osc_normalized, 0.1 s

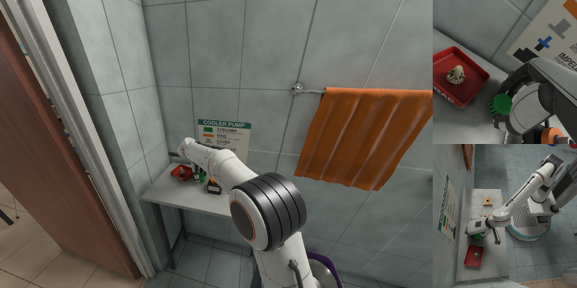R 663 381 30, 1 1 -100, 99 -14 1, 43, tips 21 32 177, 34 96 178, 9 96 178, -14 57 93, -30 56 84. Camera 31 174 586, 87 16 -46, 18 -98 0

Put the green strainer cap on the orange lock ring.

[0.000, -0.002, 0.048, 0.000, 0.000, 0.000, 0.62, 0.003, 0.028, -0.010, -0.001, -0.012, -0.002, 0.000, -0.013, -0.004, 0.000, 0.000, -0.006, 0.002, 0.003, -0.007]
